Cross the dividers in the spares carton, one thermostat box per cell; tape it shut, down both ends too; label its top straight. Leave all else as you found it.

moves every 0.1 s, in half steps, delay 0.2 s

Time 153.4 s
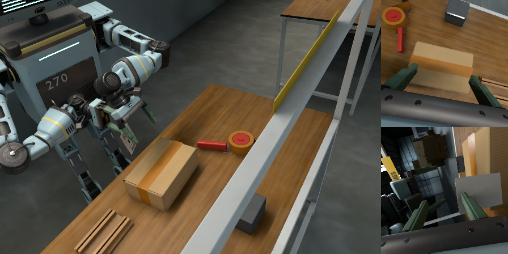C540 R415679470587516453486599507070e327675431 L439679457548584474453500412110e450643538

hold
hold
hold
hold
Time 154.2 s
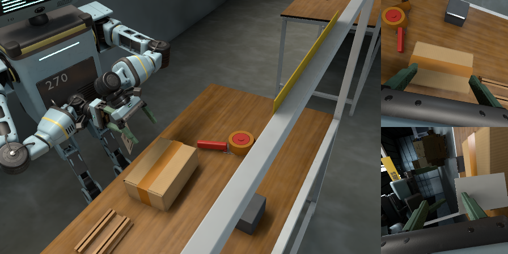C540 R415679470587516453486599507070e327675431 L439679457548584474453500412110e450643538

hold
hold
hold
hold
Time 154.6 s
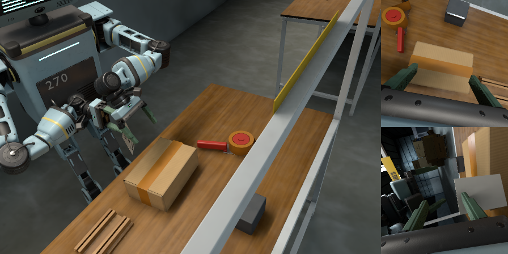C540 R415679470587516453486599507070e327675431 L439679457548584474453500412110e450643538

hold
hold
hold
hold
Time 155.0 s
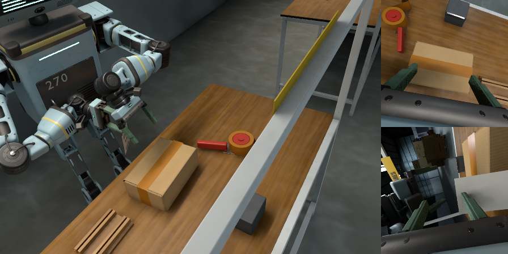C540 R415679470587516453486599507070e327675431 L439679457548584474453500412110e450643538

hold
hold
hold
hold
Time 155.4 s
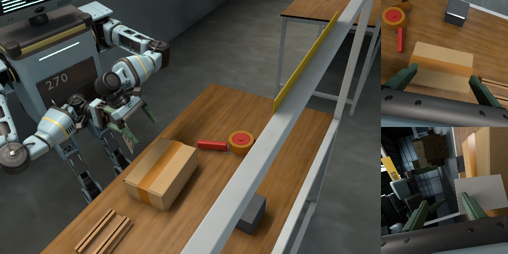C540 R415679470587516453486599507070e327675431 L439679457548584474453500412110e450643538

hold
hold
hold
hold
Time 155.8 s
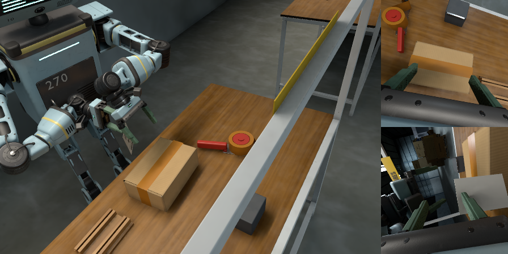C540 R415679470587516453486599507070e327675431 L439679457548584474453500412110e450643538

hold
hold
hold
hold
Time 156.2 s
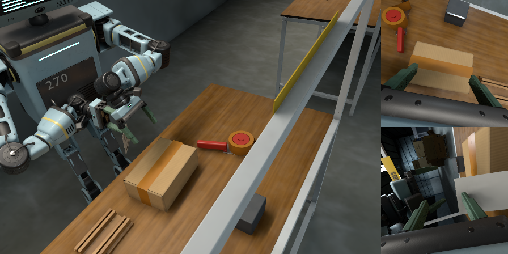C540 R415679470587516453486599507070e327675431 L439679457548584474453500412110e450643538

hold
hold
hold
hold
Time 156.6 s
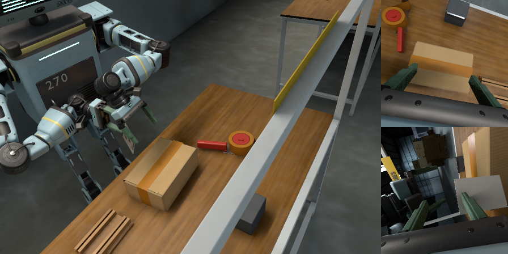C540 R415679470587516453486599507070e327675431 L439679457548584474453500412110e450643538

R500500500500500500460 L519500528500500500460
R500500500500500500460 L540500558500500500460
R501500502500500500460 L558500584500500500460e550496588
R503500500500500500470 L569500598500500500460
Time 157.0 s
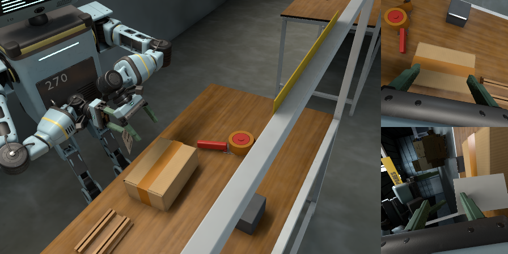C540 R415679470587516453486599507050e327675431 L443679463548584474452500412086e454644545

R506500495 L571500602500500500464
R514500489 L567500600
R530498480 L554500580
R541496471 L537500555
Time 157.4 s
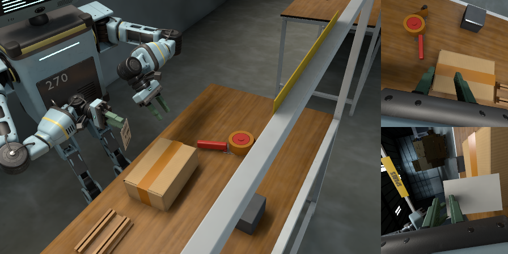C540 R417679469587516453486599507020e328675431 L458679486548583474452500412036e463643570

R552498462e511478491 L519502528
R560500456e515476491 L506500508
R566500451e518478494
R570502450e519482498
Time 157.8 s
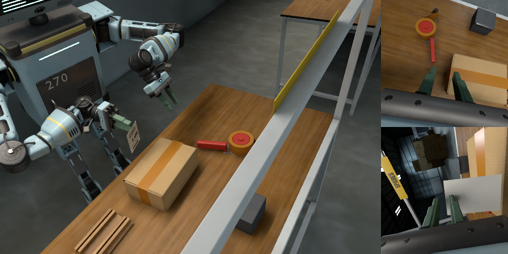C540 R428678461587515453486599507020e330671429 L463679493548584474452500412036e464643579

R572502452e522482503
R570508450e524484504
R569510452e526488508
R564510455e527488509
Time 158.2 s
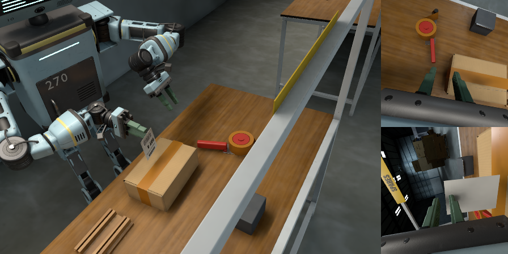C540 R444679450587516453486599507020e335667430 L463679493548584474452500412036e464643579

R555510463 L500500500
R544510468
R531508478
R519504485
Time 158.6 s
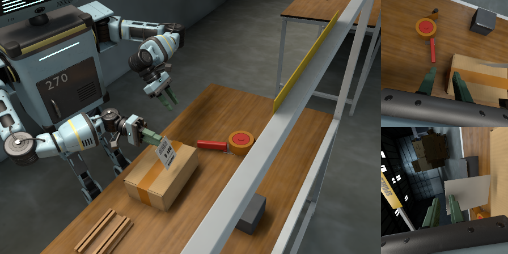C540 R456681442587516453486599507020e341665432 L463679493548584474452500412036e464643579

R508502494
hold
R500500500
R500500500
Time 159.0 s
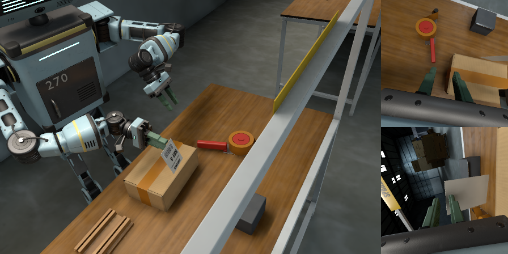C540 R459682440587516453486599507020e342665433 L463679493548584474452500412036e464643579

hold
R501506502
R501512504
R495516509
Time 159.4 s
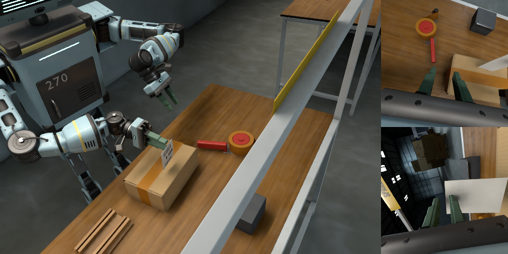C540 R459682440587516453486599507020e342665433 L463679493548584474452500412036e464643579

R490516513
R486514518
R484514522
R484514525
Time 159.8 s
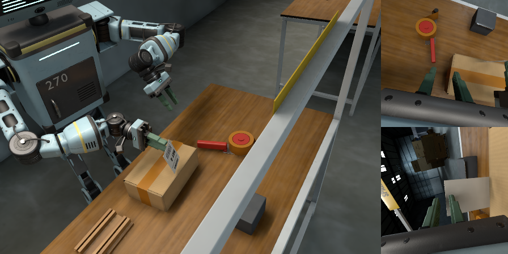C540 R457686443587516453486599507020e341668434 L463679493548584474452500412036e464643579

R483514523e496508501
R480516526e493508501
R474520525
R473524524
